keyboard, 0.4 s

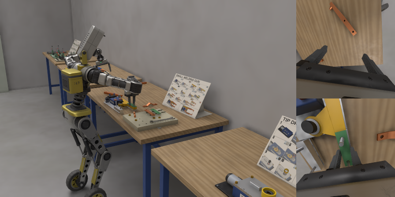R -135 762 2265, 1 100 1, 86 -1 51, 29. L -431 605 2786, 26 97 -2, -97 26 1, 110. Base. Camera 1664, 0 30 95, 100 0 0

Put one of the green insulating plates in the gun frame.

R> z11
